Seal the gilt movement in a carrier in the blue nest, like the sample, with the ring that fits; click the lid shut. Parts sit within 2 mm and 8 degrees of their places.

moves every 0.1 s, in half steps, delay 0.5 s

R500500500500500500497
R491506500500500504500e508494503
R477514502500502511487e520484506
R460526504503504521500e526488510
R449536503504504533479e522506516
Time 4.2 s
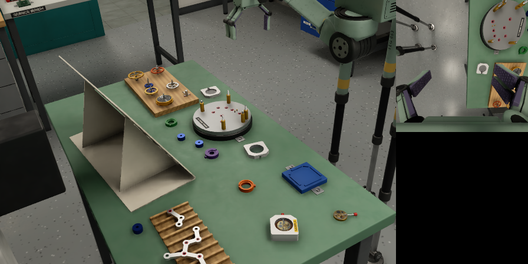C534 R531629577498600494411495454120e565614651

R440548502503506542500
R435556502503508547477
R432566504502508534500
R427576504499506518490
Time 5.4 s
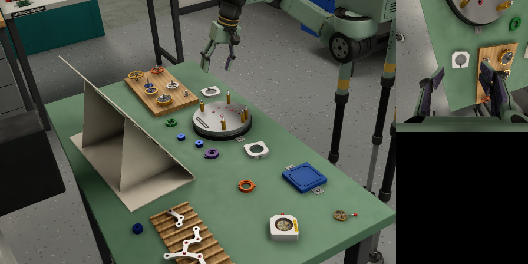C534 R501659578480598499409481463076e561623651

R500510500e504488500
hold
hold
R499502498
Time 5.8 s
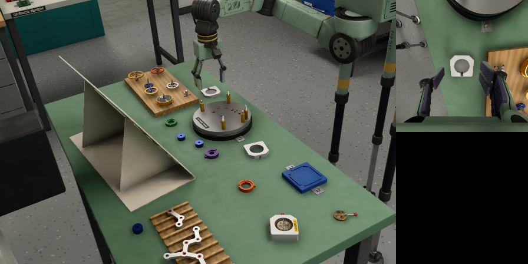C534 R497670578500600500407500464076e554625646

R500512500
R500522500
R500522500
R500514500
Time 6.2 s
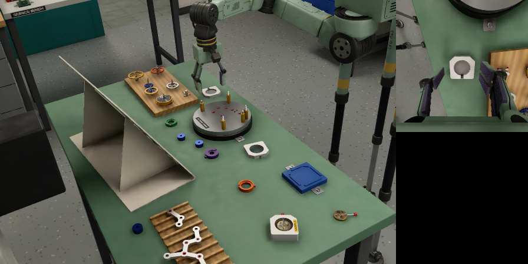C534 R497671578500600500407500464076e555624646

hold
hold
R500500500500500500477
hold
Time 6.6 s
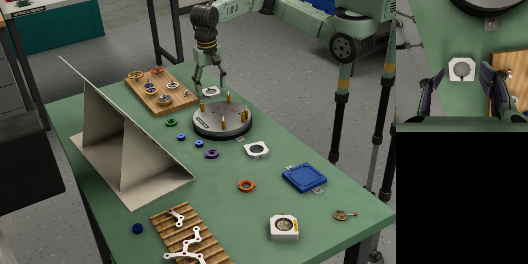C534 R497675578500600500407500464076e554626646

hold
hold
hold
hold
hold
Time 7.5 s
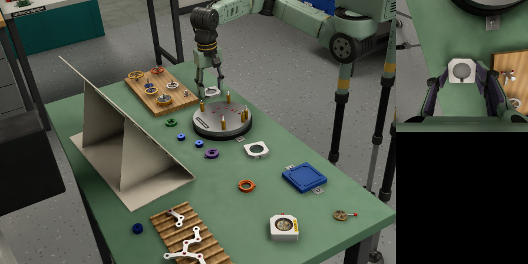C534 R497675578500600500407500464058e554626646

R500500500500500500504
hold
hold
R500486500
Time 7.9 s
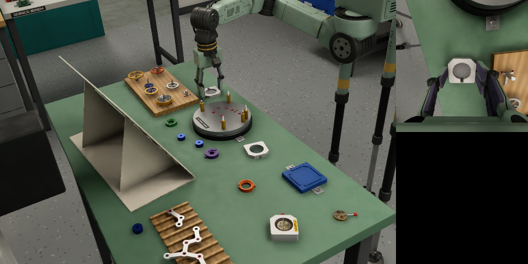C534 R497675578500600500407500464058e554626646

R500466500
R500436500
R501412497e505456487
R509402485497494503500e507450486
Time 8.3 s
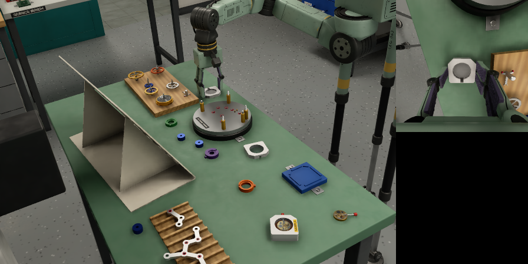C534 R497675578500600500407500464058e554626646

R519404468493484510500e509458490
R530430445488470523500
R541462430484460533500
R545484423484452538500
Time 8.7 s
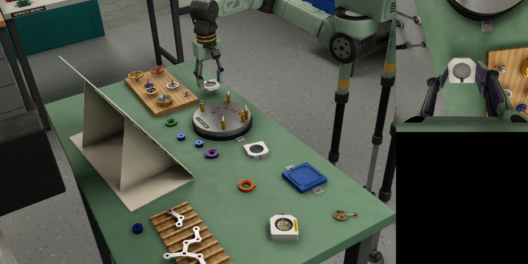C534 R497663578500600500407500464058e555620645

R543490424486450539500e511528521
R543492420494444536500e497518503
R545494413505438531500e478506484
R542496412515436524500e461492460
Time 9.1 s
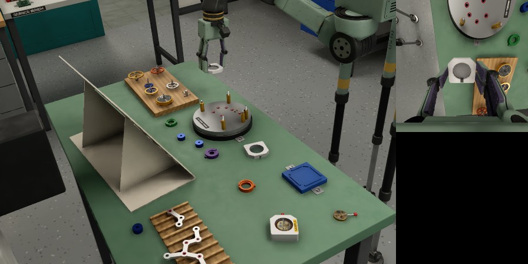C534 R503648568486599491417483447058e558616645

R541498410521432519500e452484445
R540498412523430518500e452480436
R541498414525430517500e453478433
R540500417525432517500e456480430
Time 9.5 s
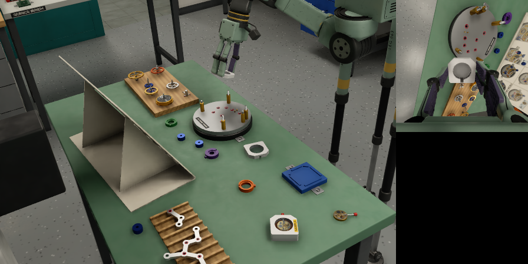C534 R512646551468592478451463421058e557620646

R538502418525432517500e459480426
R537504420524432516500e463484427
R537502420522430516500e466486423
R538504418523430518500e460502413
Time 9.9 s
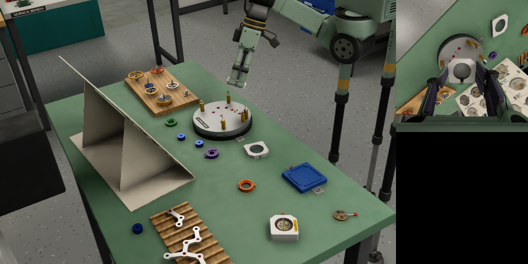C534 R520646533466591477499475403058e547615634

R537506420523432518500e456518406
R537510420525434517500
R538510418525432517500
R541512414523432518500
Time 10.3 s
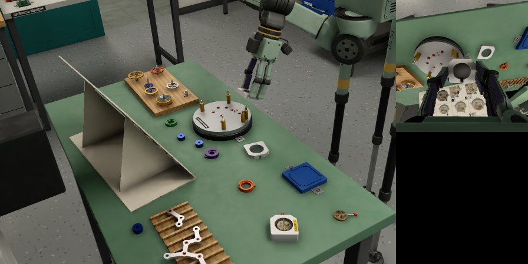C534 R529646516467592477549496413058e539611617

R542514412524430516500e494488407
R540518412525434513500
R540520412529436507500
R537526414533442496500
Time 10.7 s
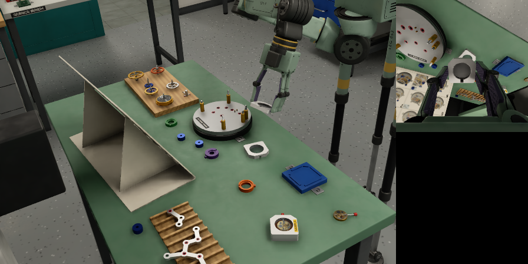C534 R536648499467592477583517447058e532613597

R532530418536448487500
R530538419535452480500e520522382
R527548427532456479500e527520392
R520554445525466482500e522522420
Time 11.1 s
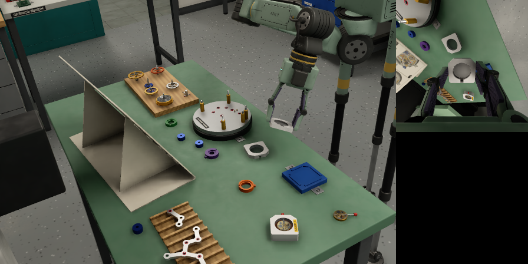C534 R545652480469593480595531497058e532611575

R510556469515478489500e510526454
R505542487
R500526496500496500500
R500510500
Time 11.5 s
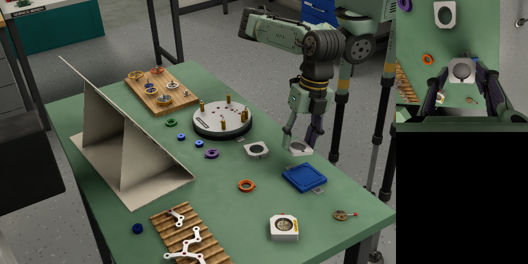C534 R552660463486599497592514537058e536615550

R498506501
hold
hold
hold
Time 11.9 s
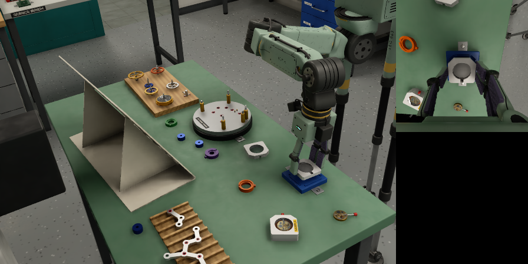C534 R553669459491600503588507547058e537620544

R500504500
R498510501
R500508500
R504504498499500498500
R502504499497500488500
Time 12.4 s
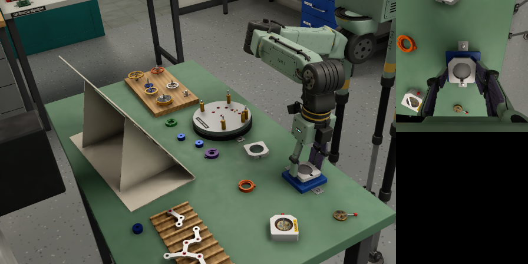C534 R553669459490600503588507547058e537620544

R497506499496500480500
R496506500495500485500
R498504501
hold
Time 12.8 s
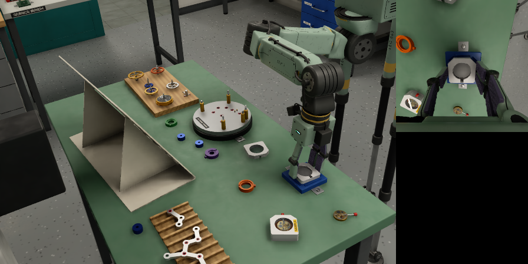C534 R553671459491600503588507547058e537621544

hold
hold
R498500501500500500510
hold
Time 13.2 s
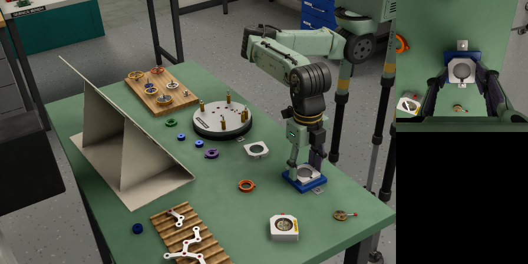C534 R553672459500600500588500547058e534624546

hold
hold
hold
hold
R500498500
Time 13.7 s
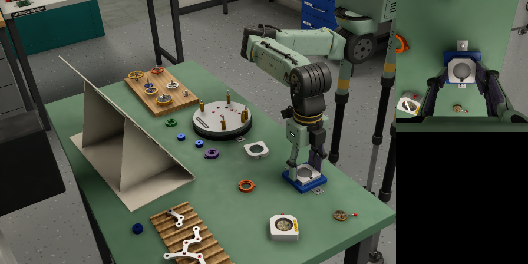C534 R552672459500600500588500547063e534624547

hold
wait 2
R500488500
R497476499498498501500
R489462500490486507500
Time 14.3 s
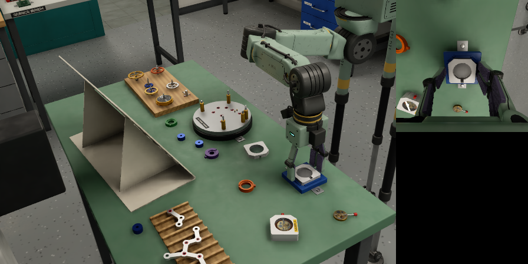C534 R552672459500600500588500547068e534624547

R477460502479476516496e490476542
R466464502471468524500e483480562
R457472501467462530492e480490570
R450482500471454534500e481500567
R445488498480450533496e483508560
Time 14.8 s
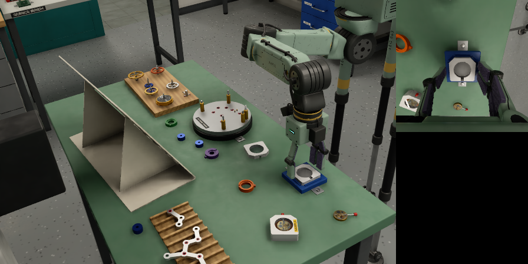C534 R552668459499600499588501548068e534623548

R435494496495442528500e488512538
R427500493510438524500e494512516
R426504491525438513500
R436510489535446500500
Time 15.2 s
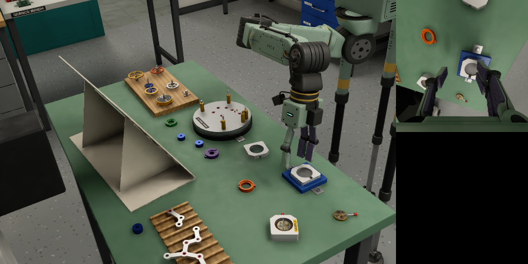C534 R544661459484596476570528565060e531620561

R442518486541454489500
R447526488543460483500
R461534491537468484500
R473538494527474486500
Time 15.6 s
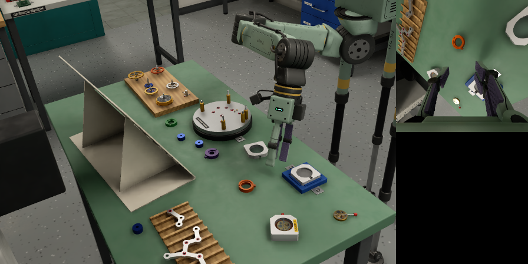C534 R530660458479592467531538587056e529622564

R488532497515484494500
R497522499506496499500
R502510499
R500506500
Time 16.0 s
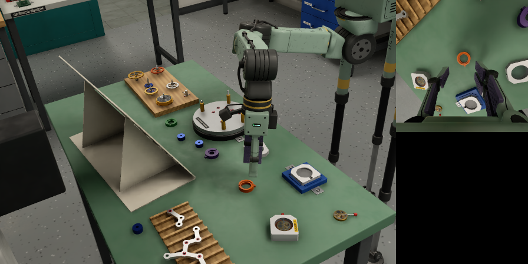C534 R518664456495599491502509600056e534625546

hold
hold
hold
R500512500
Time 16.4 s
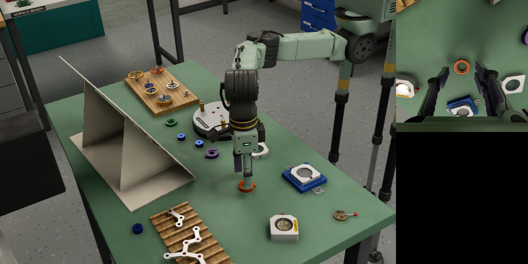C534 R516670455500600501493499600056e536628541

R500522500e497504508
R500522500
R500512500
hold
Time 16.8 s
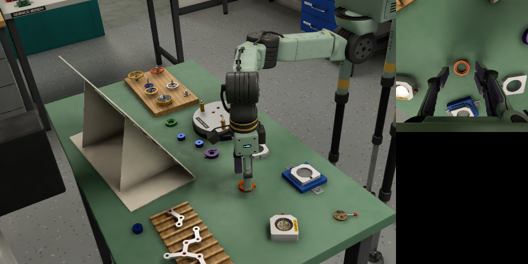C534 R516671455500600501493499600056e536628541

hold
R500500500500500500477
hold
hold
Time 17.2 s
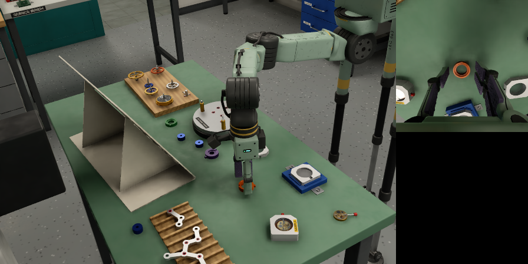C534 R516675455500600501493499600056e536629542

hold
hold
hold
hold
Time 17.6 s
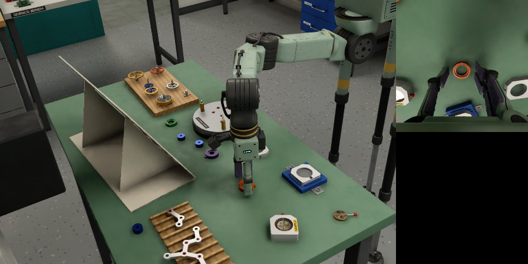C534 R516675455500600501493499600052e536629542

R500500500500500500494
hold
hold
hold
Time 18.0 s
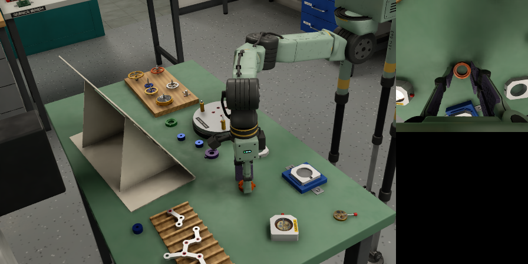C534 R516675455500600501493499600037e536629542

hold
R502488499
R504476500500504500500
R521462502500518500500
R537454504500536500500
R557456506500558500500e502470514
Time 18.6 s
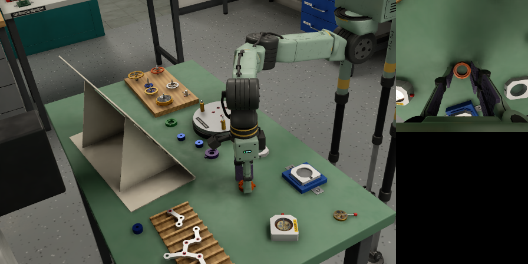C534 R516675455500600501493499600037e536629542

R573464507500574500500e501470517
R578476509502580499500e501478513
R583484509501584497500e502480510
R585492509501582497500e502480510
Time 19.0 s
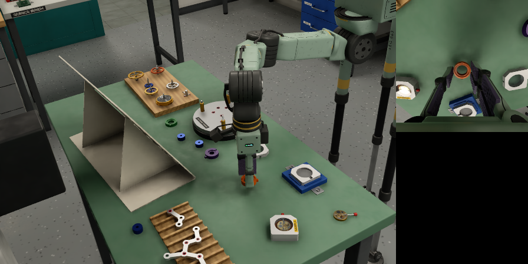C534 R520668456499600500506500600037e536626542

R586500508501576497500e503482507
R573516507501558497500
R555530506502538499500
R530530504502520499500
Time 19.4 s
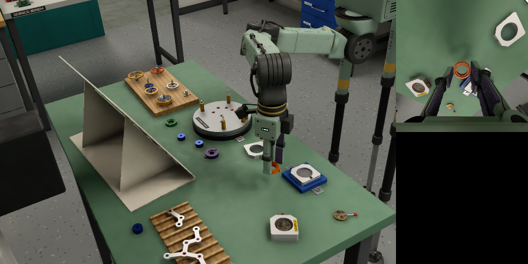C534 R536662457499600500559500581037e536620545

R510520502499506498500
R500512500
hold
hold
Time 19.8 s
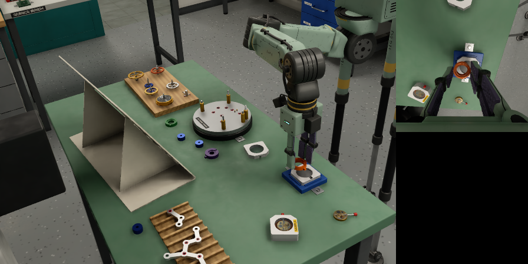C534 R551665459500600501587500549037e537618546

hold
R500502500
R500506500
R500508500
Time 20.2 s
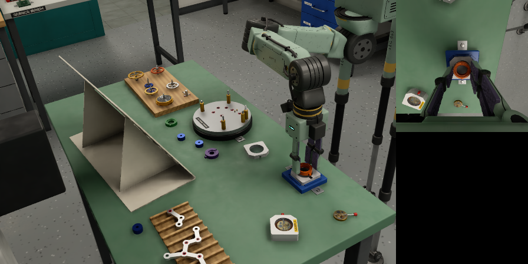C534 R552668459501600500589499546037e536620547

R500510500
R500510500
R500510500
hold
hold
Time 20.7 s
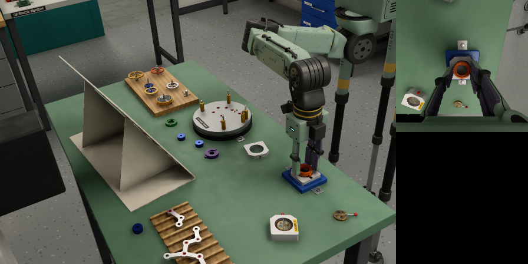C534 R552669459500600500588499547037e536620547

R500502500
R500496500
R500492500
R501496502
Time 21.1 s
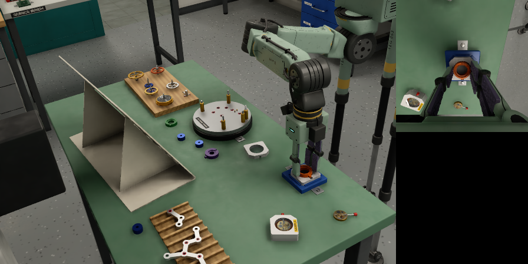C534 R552669459500600500589500547037e535621547

R501506502
R500512500
R500510500
hold
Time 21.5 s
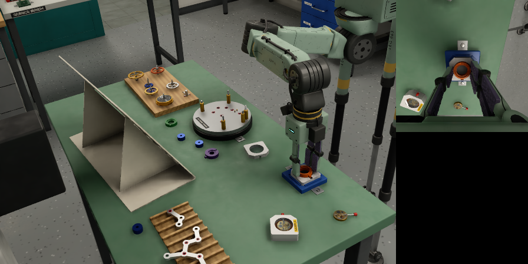C534 R552669459501600500588499547037e536621547

hold
R500498500
R502496499503500501500
R501496497509500505500e513484481
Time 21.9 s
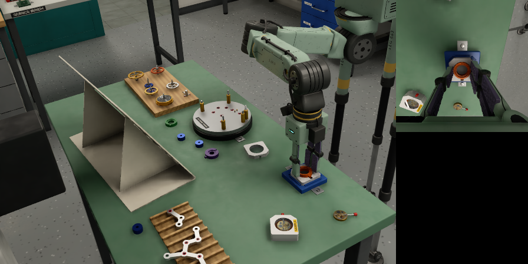C534 R552670459501600500588499547037e535621547

R501498497517500508500
R501504497
R502508499505500502500
R498508501
hold
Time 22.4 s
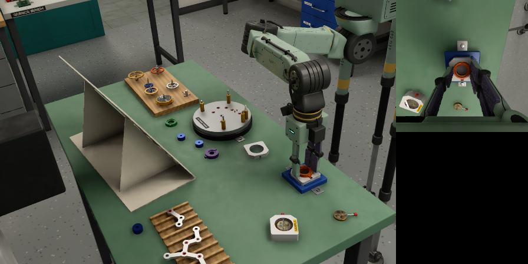C534 R552670459500600502588499547037e536620545

hold
R499504503496500500500
R499502503490498498500
R499504503488498497500
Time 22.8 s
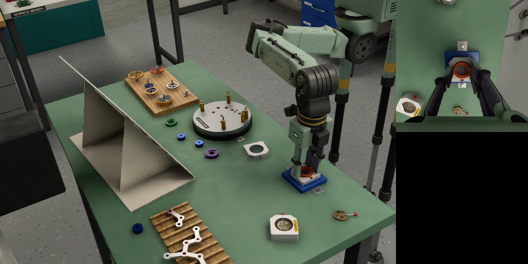C534 R553670459497600509589499546037e538619542

R499504503489500496500
hold
hold
hold
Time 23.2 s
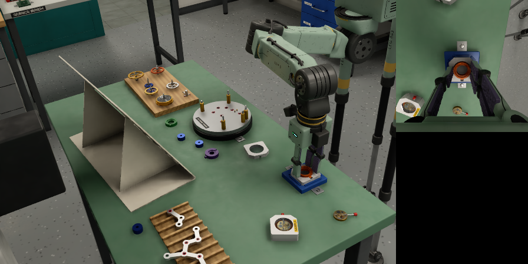C534 R553670459498600506588499547037e537620544

R500500500499500498511
hold
R500498500
R500498500
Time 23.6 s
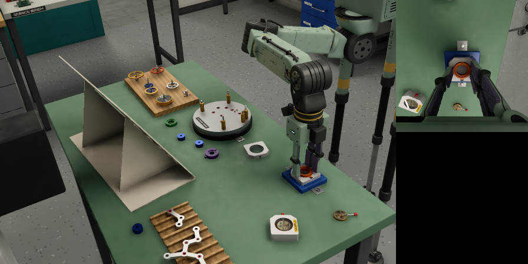C534 R552670459500600501588500547037e535621547

hold
hold
hold
hold
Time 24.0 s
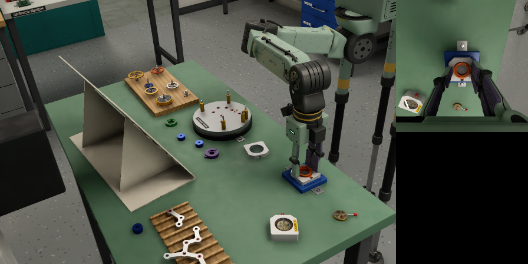C534 R552670459501600500588499547047e535621547

R500490500
R502478499498502501500
R506466493491516504500e505474511
R507464486481534506500e504468518
R510468478473546508500e501472526
R515476474467552506500e492496526
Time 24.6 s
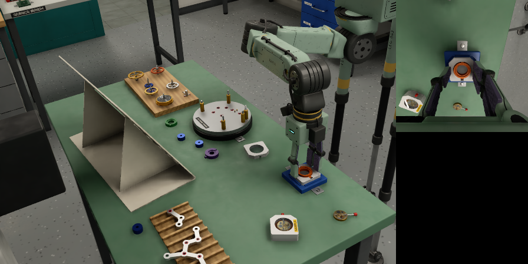C534 R552669459501600500588499547048e535621547

R518482470464554503500e488512518
R517488469464556498500
R516492467466558493500
R516496467470558487500
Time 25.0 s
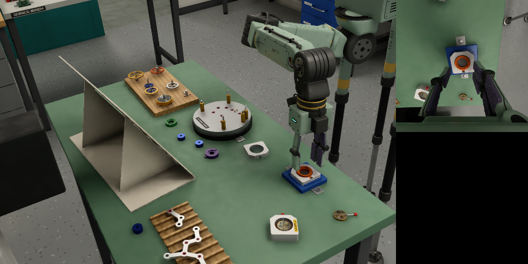C534 R554662457495599489596508527048e536615550

R515498465477562482500
R516500462485564476500e512494473
R515502460489564474500e517494464
R515502460492564473500e519498459
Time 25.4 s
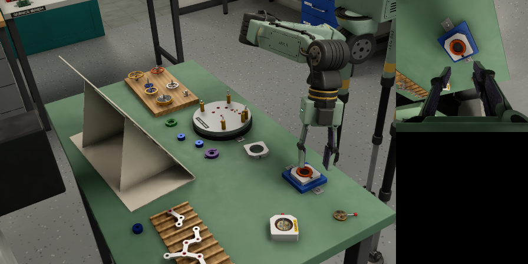C534 R557660450487594468599509485048e534617553

R515504460499564472500e525502448
R514508461509560472500e533502435
R514510461517556473500e541504425
R513514459524556474500e552508418
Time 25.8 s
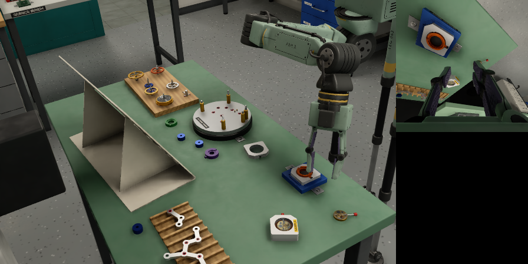C534 R561660443485592463582490444048e536616548

R511520460527554477500e561514414
R510526463529550481500
R508532473524542485500
R505536482518530492500
